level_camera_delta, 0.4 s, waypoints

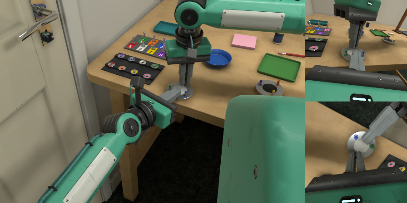R 88 513 649, 0 100 0, -99 0 -15, 5. L 60 518 600, 64 14 76, 76 0 -65, 0. Camera 1339, 0 68 74, 100 0 0

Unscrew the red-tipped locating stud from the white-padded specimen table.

R500501501499395500495 L498511501497500502501
